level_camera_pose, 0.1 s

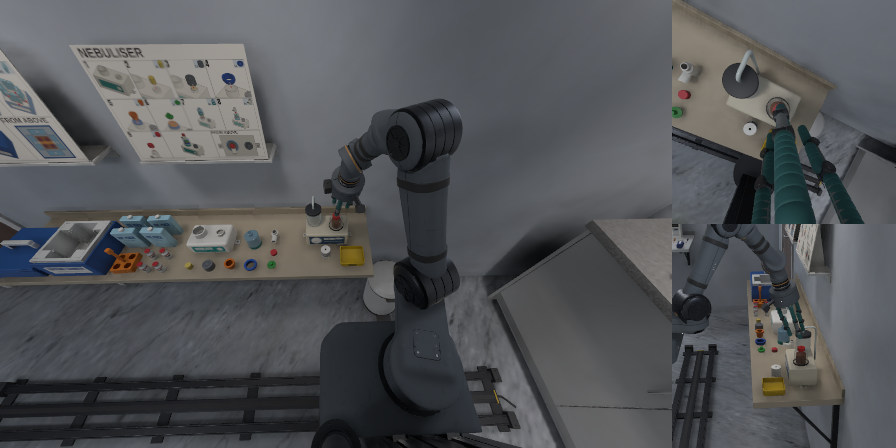R 14 623 567, -12 95 30, 34 -25 91, 46. Camera 842, 0 79 61, 100 0 0
R503656392488595530534475591046

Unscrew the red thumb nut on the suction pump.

R503657393490596526537479591046
